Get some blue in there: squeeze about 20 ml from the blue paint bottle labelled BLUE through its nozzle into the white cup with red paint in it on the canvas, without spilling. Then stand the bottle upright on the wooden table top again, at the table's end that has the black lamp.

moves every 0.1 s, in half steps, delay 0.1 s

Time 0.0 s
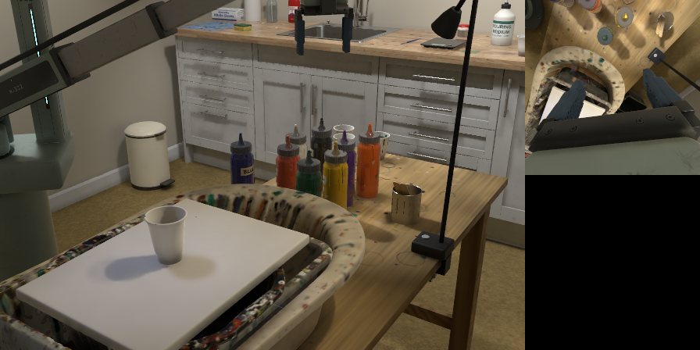C523 R531561572500600500599500516094e508513577

hold
R493502502501502499500
R485506504503502494500
R465512510507506490500
R442518517510510484500
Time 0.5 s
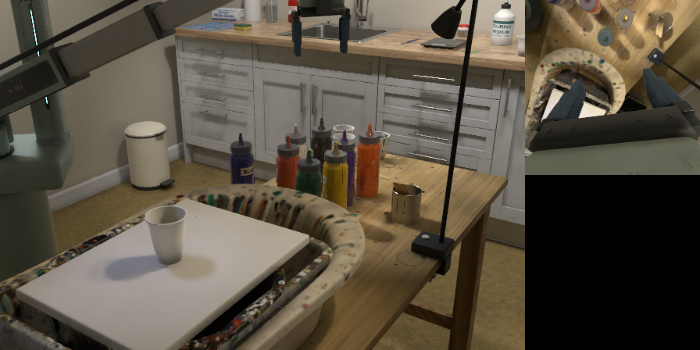C523 R527562573504600502599496513094e503514577

R421524521515514479500
R407530524521516476500
R397532526525518474500
R399532530528516477500
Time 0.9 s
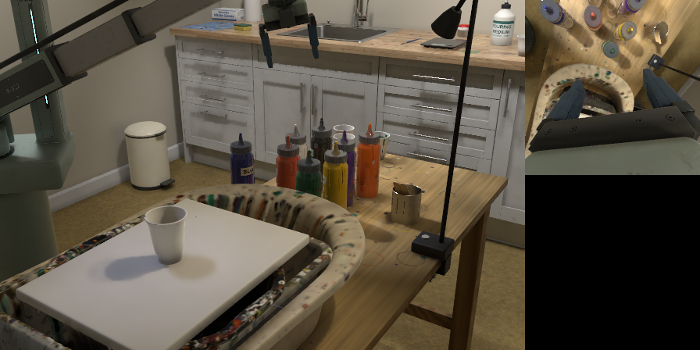C523 R509568578521597514598479501094e475522576

R400534529529516478500
R404536527531516480500
R409538528532518481500
R414542528532518484500
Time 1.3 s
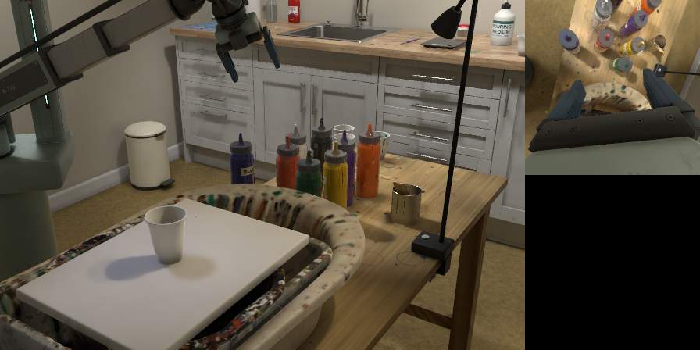C523 R488575584538587531592466483094e445535574

R420546528532516487500
R424552530534516488500
R431556528535516490500
R434560528535516490500
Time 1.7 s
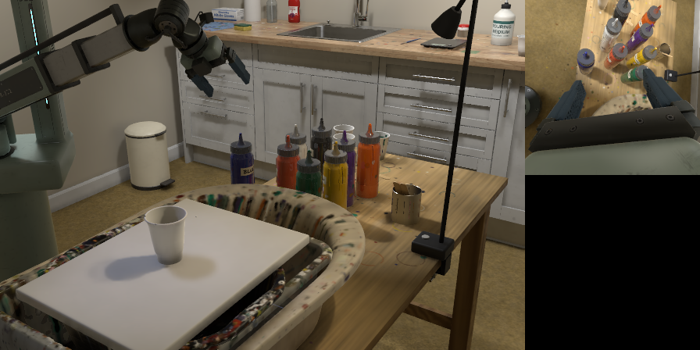C523 R473585590550574545586464463094e423552574

R442566528537516491500
R450568529535518492500
R457574528535518492500
R462582527535518492500
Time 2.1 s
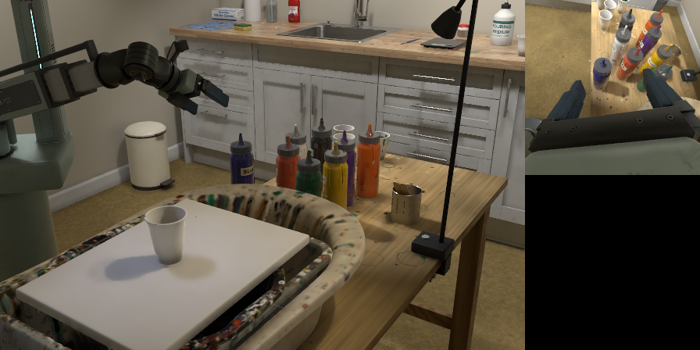C523 R462600596561557555578471444094e405574575

R474588527534518494500
R481596526534520494500
R490600524531520494500
R498600523528520494500
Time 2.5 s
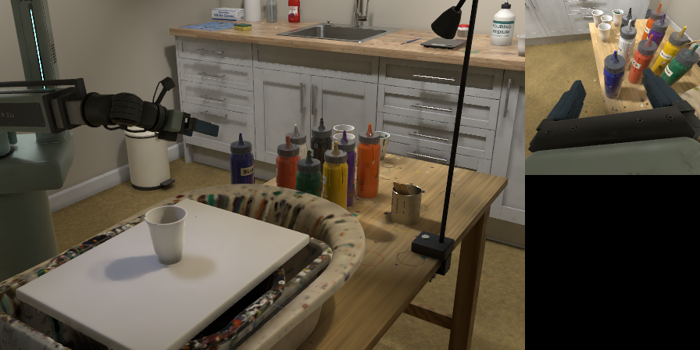C523 R457620601572539558567483428094e394599580

R507598521527518495500
R514600520524518495500
R520600519521518495500
R520590517518518495500
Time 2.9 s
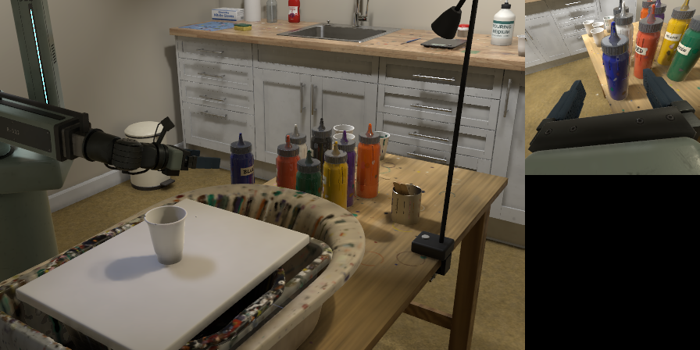C523 R460640606580526554557494418094e392622586

R521574512514514497500
R516550507508510497500
R510530504504506499500
R503512503
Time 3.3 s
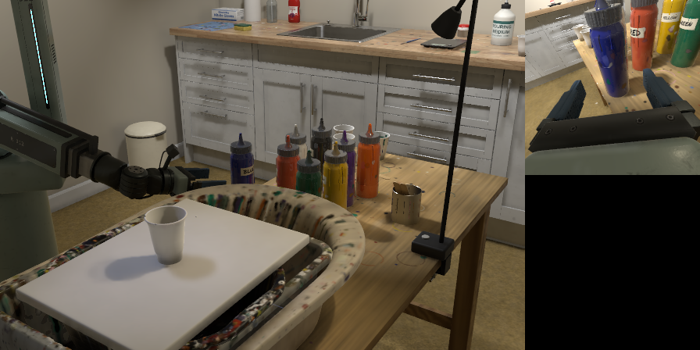C523 R463652608585519549550500413094e392634589

hold
hold
hold
R507502504
R517506511501500499500
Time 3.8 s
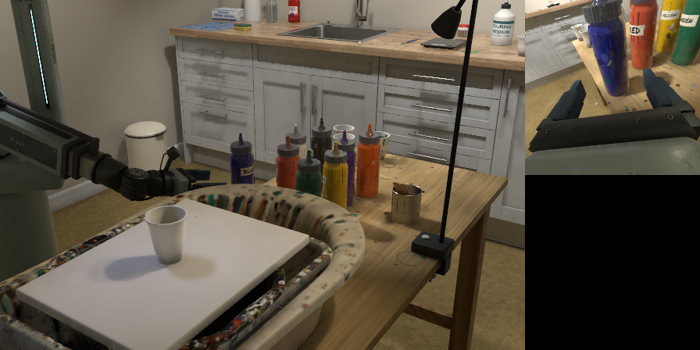C523 R464652608585520549550500413094e393634590

R534514519503502497500
R550520526503502497500
R561524532501502496500
R567524534503502494497
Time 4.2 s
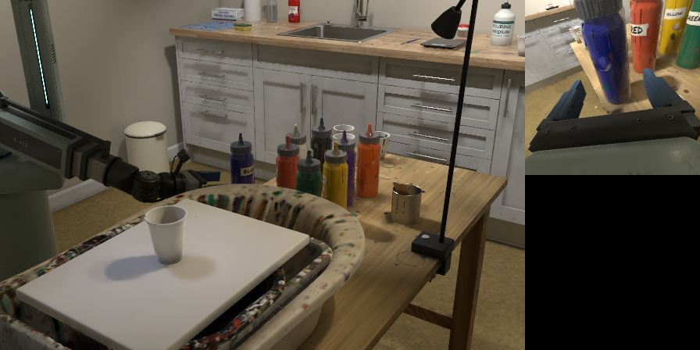C523 R473656613586517548549500413094e401639593

R566520536503502494500
R560514530504504496500
R541508523503502497500
R527506515501502499497
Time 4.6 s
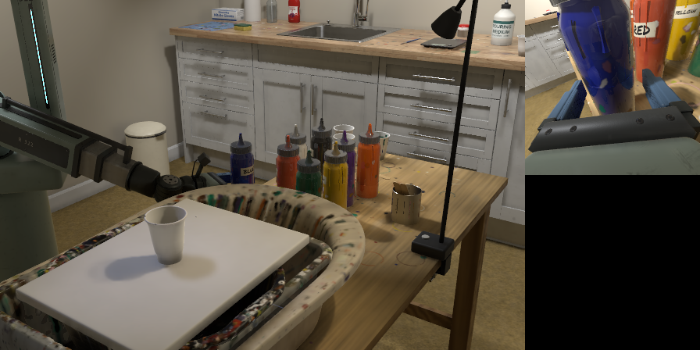C523 R486659619587513547547500412091e412644599

R511502505
R504500501500500500497
hold
R500500500500500500497
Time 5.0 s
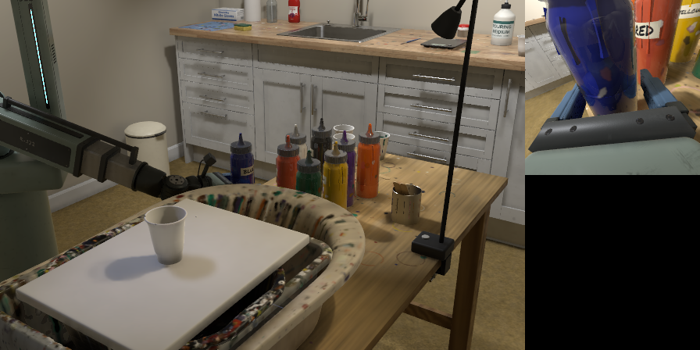C523 R487659620588513547547500412086e414644600

hold
R500500500500500500497
hold
R500500500500500500497
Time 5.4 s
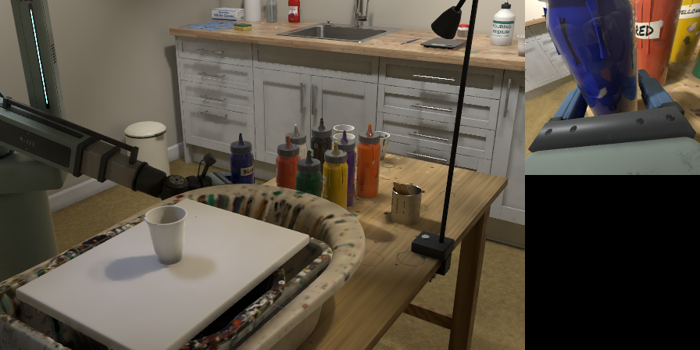C523 R487659620588513546547500412080e414644600

hold
R500500500500500500497
hold
R500500500500500500497
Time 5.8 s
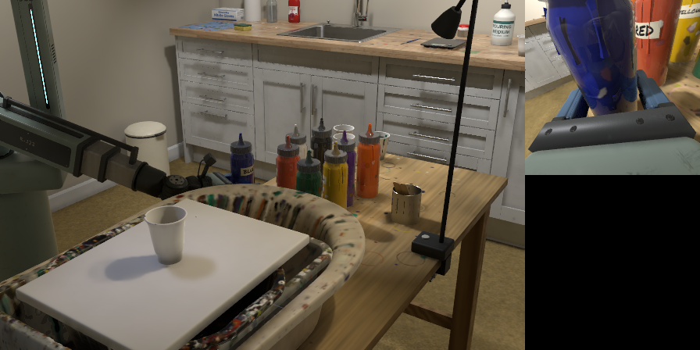C523 R487659620588513546547500412074e414644600

hold
R500500500500500500497
hold
R500500500500500500497
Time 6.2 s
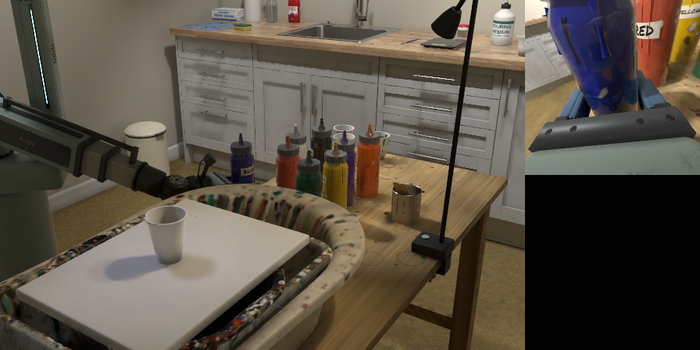C523 R487659620588513546547500412068e414644600

hold
R500500500500500500497
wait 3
R500492500
R500480500
R500460500
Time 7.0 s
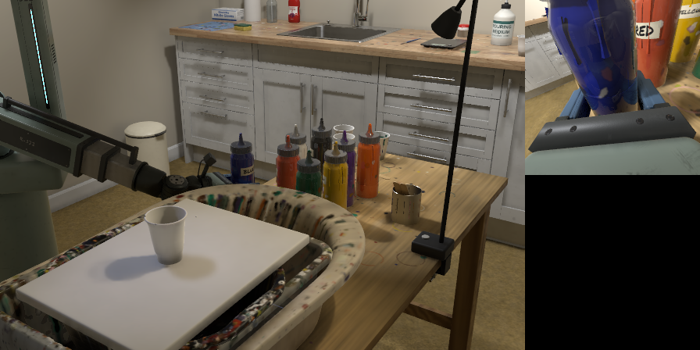C523 R487658620588513546547500412067e414643600

R500442500
R497420500
R497408500
R500402500
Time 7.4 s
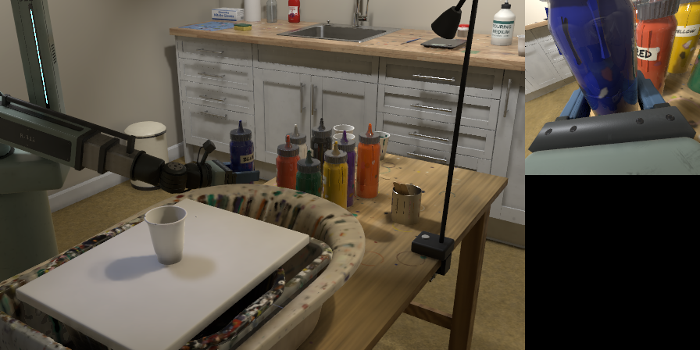C523 R487646620588513546547500412067e413630600

R500404500
R500416500
R500430500
R500452500
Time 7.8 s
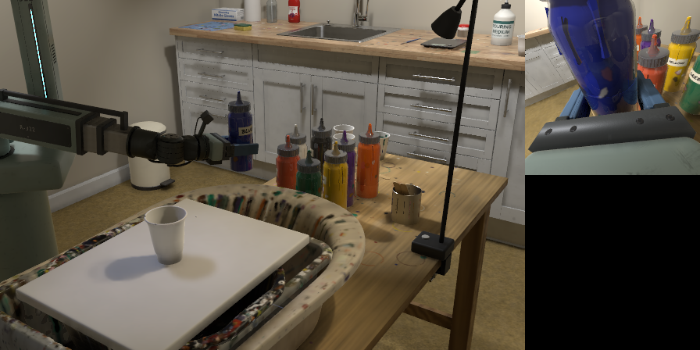C523 R487627620588513546547500412067e413616600

R500470500
R500486500
hold
hold
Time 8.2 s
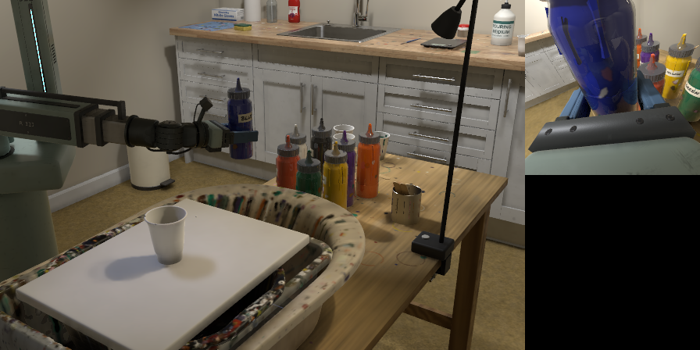C523 R487622620588513546547500412067e413613600

R498492493497500497500
R498482484496502496500
R495468470491502494500
R492456453486504492500
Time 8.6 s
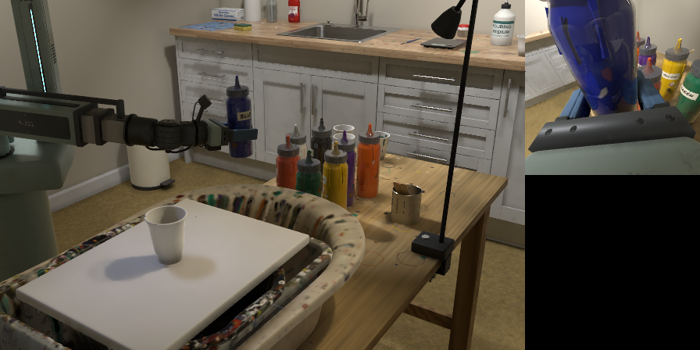C523 R486617616588512545546495411067e412610598

R489446431480508489500
R487444413476510488500
R484444398474510486500
R484448393473512488500
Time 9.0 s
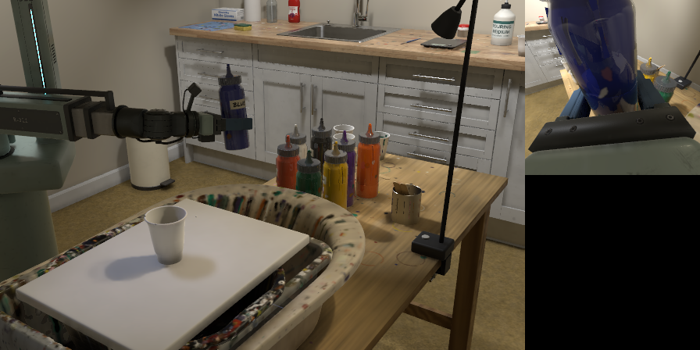C523 R484607600592512538540478411067e408601587

R483454394473512488500
R481456390473514488500
R481460387474514489500
R483460389473514491500
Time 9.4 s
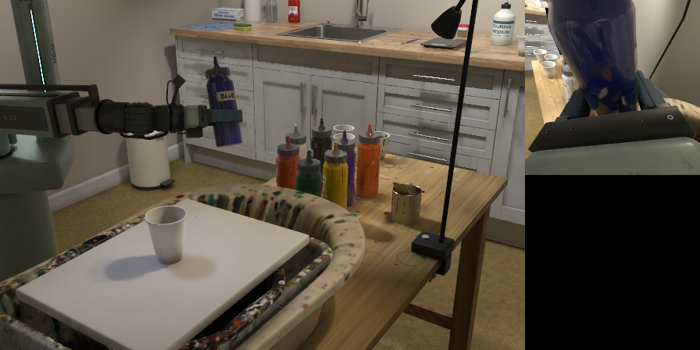C523 R479597574596510526528456415067e403595573

R481460387472514492500
R481462387472514492500
R480466389472514492500
R481468384472514492500
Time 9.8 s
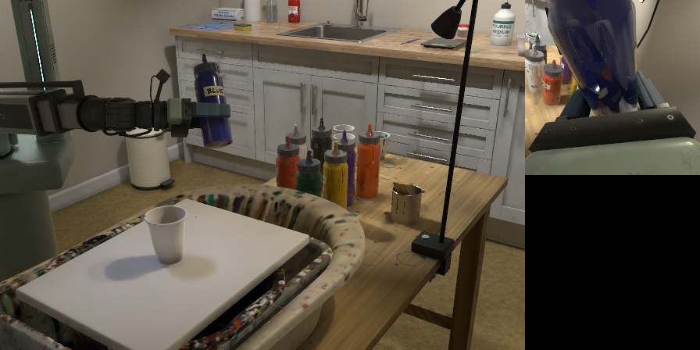C523 R475591553598509516518439423067e399589559

R481470387470514493500
R480470383469514495500
R478472384469514495500
R480474383469514495500
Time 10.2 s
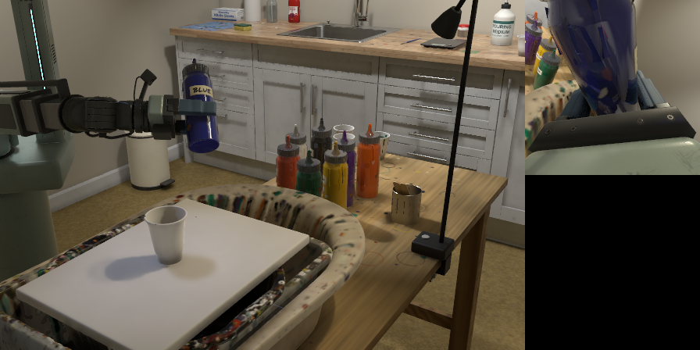C523 R471585529600507504508423437067e395584543

R481478387467514496500
R478478382466516498500
R478480382466516498500
R478482384467514499500
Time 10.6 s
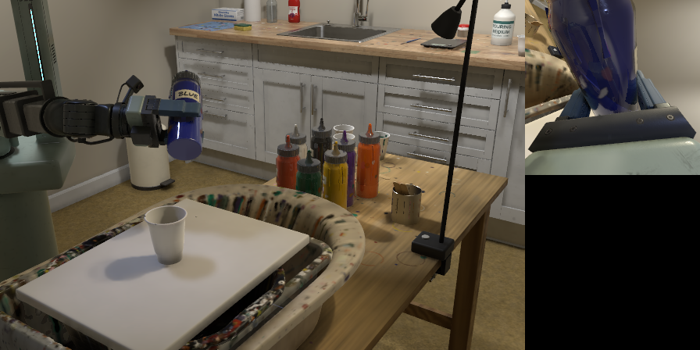C523 R466580505600505492501410456067e392582528

R477486383466514501500
R478486382466516501500
R478490382465516502500
R477490383465516502500
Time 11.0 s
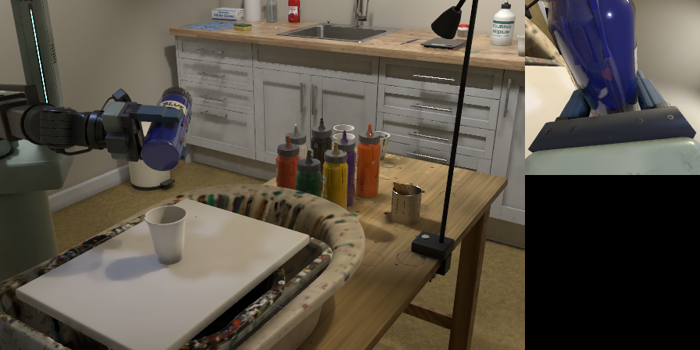C523 R462578481598502481499402480067e390580511

R475492379463516503500
R478494382465516505500
R478494384463516506500
R480492391465516508500
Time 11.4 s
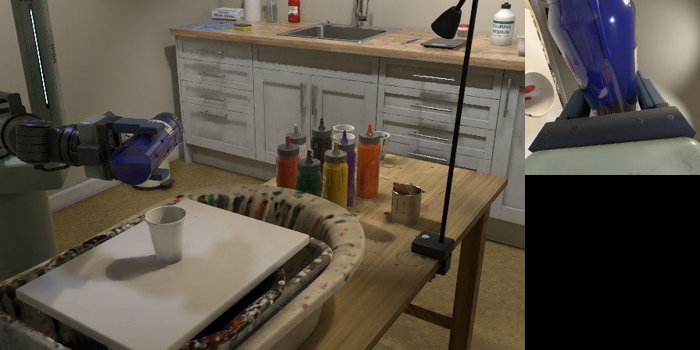C523 R457577456595499470501400506067e388581494

R481490401465514508500
R482488413465514508500
R486486425463512509500
R491486446465510510500
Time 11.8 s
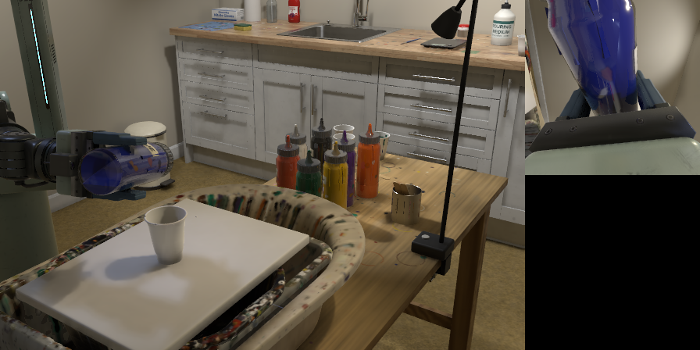C523 R453575437592496462509406532067e387580481

R495482468463508512500
R501478493463504512500
R506476514463502512500
R509478525463500512500
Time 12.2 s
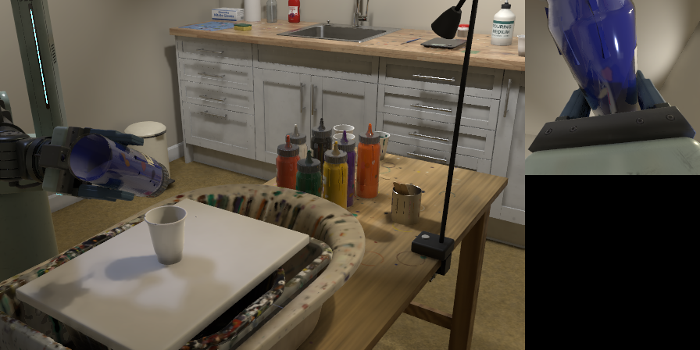C523 R453571434591493460519419556067e388578478

R510480532465500510500
R512480534465500510500
R512480539463500512500
R513482541463500512500
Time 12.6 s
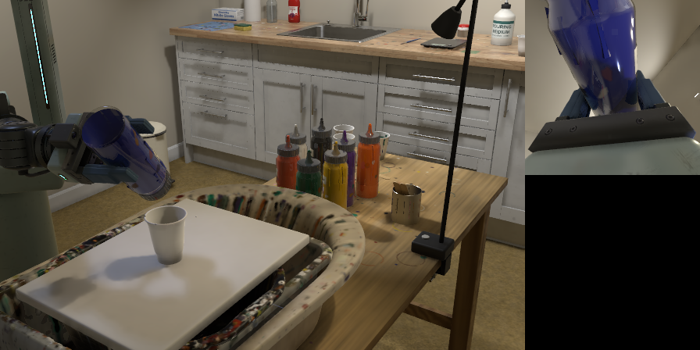C523 R456567441592491462525439575067e389576484

R513484544463500512500
R513486544463500512500
R513488546462500511500
R516490546462498511500
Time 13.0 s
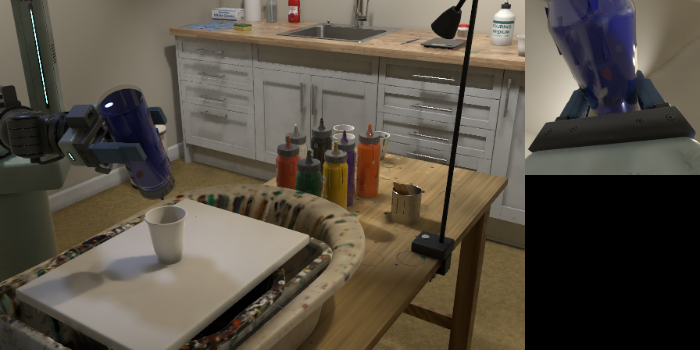C523 R458564450593489464530464588067e391575491

R516492549463498512500
R515494545465500513500
R512496539470500510500
R510496532476500507500
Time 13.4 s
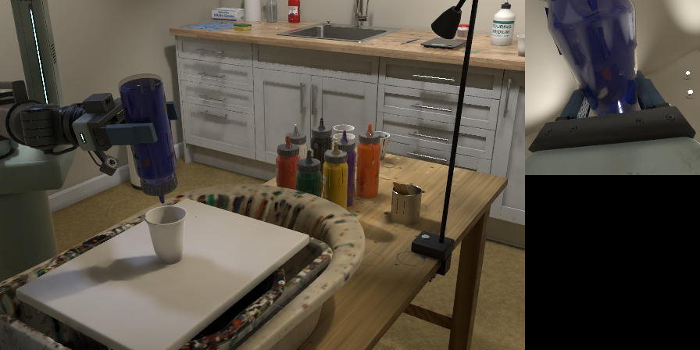C523 R462563460594488468531492595067e393574498

R507498524482500505500
R504498513489500503500
R501500504
R500498503499500501500
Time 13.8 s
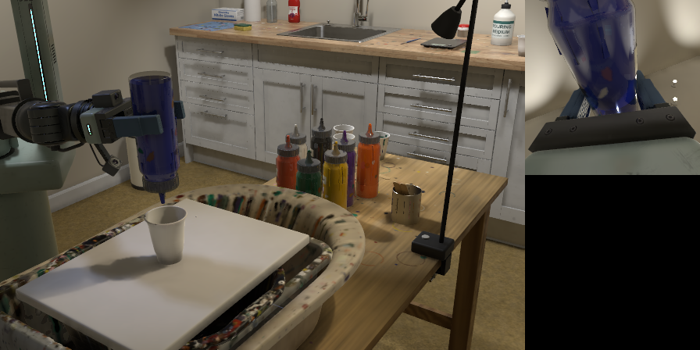C523 R463563463594488469531499595067e394574500

hold
R500498500
hold
hold
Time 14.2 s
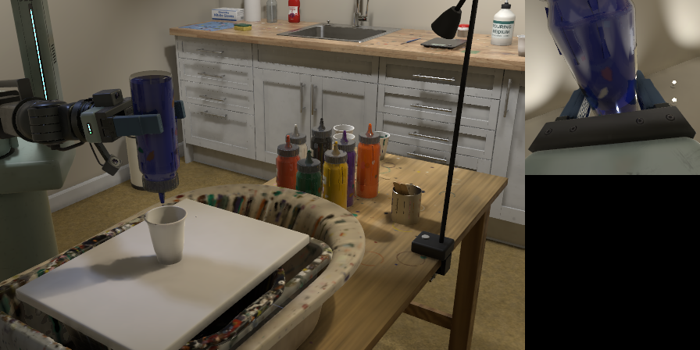C523 R463563463594488469531500595067e394574501

hold
hold
hold
hold
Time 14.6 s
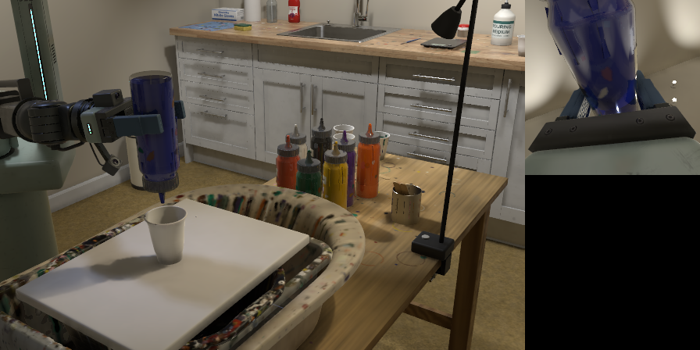C523 R463563463594488469531500595067e394574501

hold
hold
hold
hold
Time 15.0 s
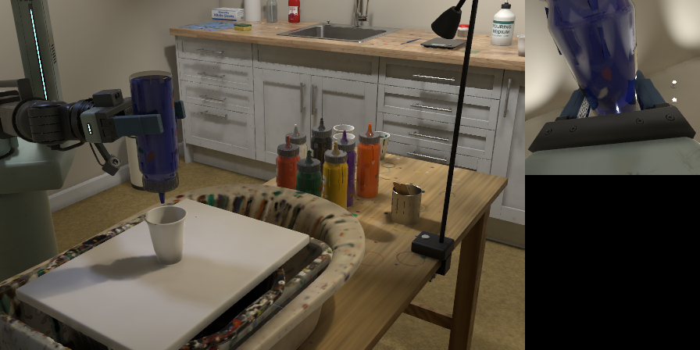C523 R463563463594488469531500595067e394574501

hold
hold
R500498500500500500490
R500498500500500500490
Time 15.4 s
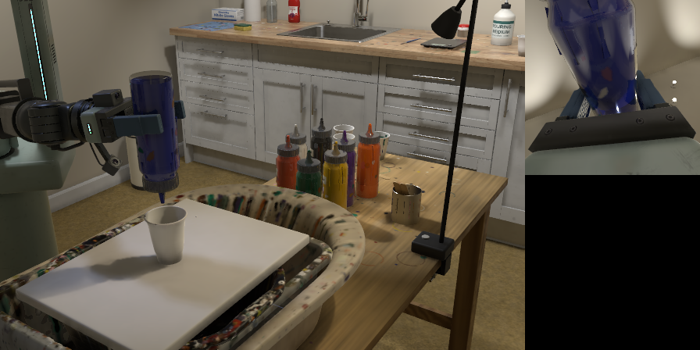C523 R463563463594488469531500595067e394574501

R500498500500500500490
hold
R500500500500500500490
R500500500500500500490
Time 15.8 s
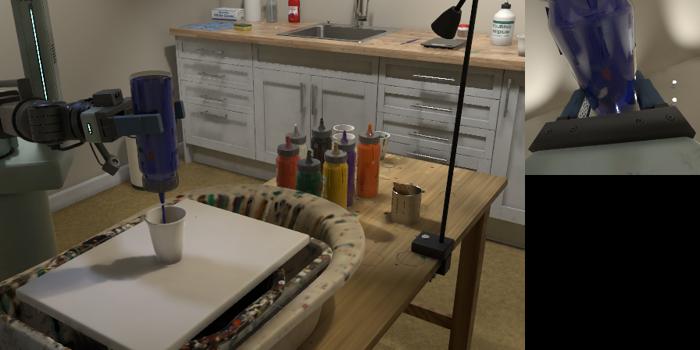C523 R463563463594488469531500595065e394574501

R500498500500500500490
R500498500
hold
hold
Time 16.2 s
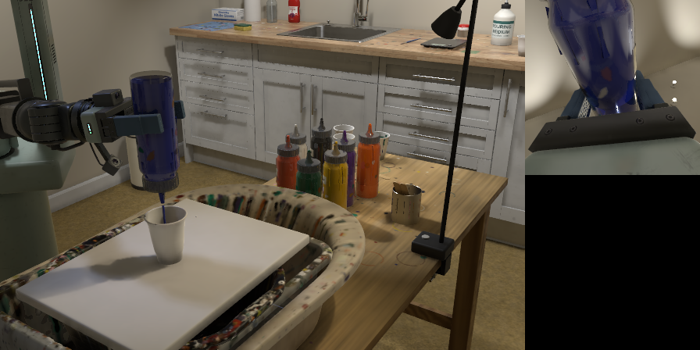C523 R463563463594488469531500595065e394574501

hold
hold
hold
hold
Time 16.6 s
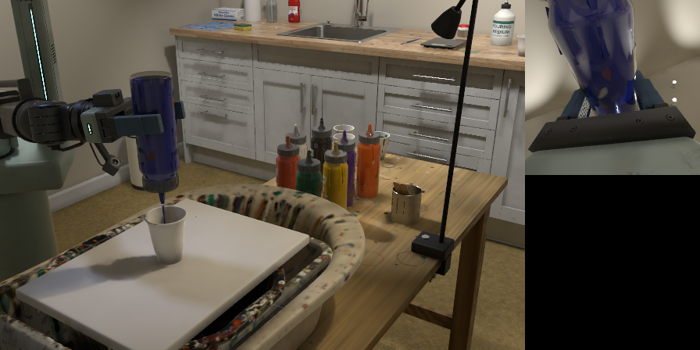C523 R463563463594488469531500595065e394574501

hold
hold
hold
hold
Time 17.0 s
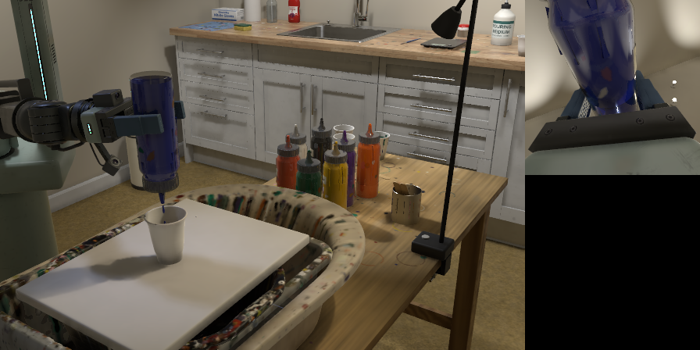C523 R463563463594488469531500595065e394574501

hold
R500498500500500500507
hold
hold
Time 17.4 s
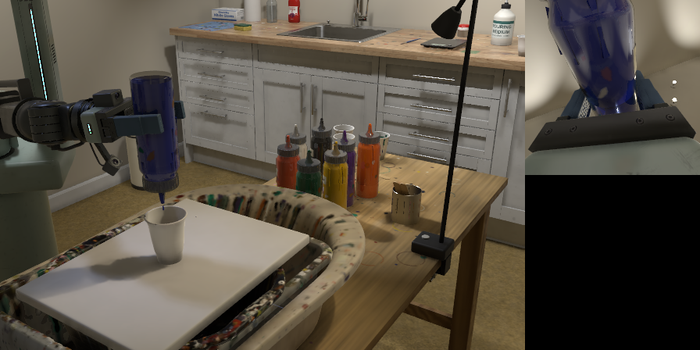C523 R463563463594488469531500595065e394574501

hold
hold
R500500500500500500507
hold
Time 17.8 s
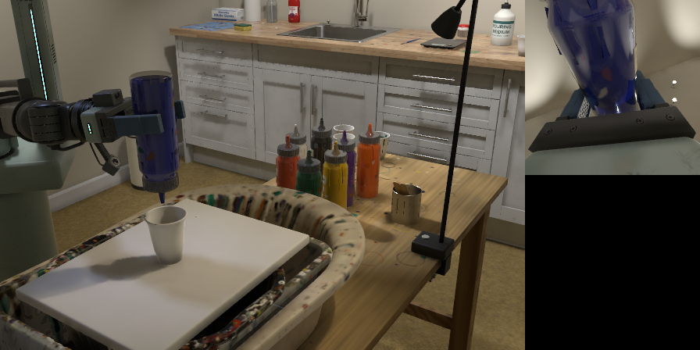C523 R463563463594488469531500595066e394574501

hold
R500498500500500500504
hold
hold
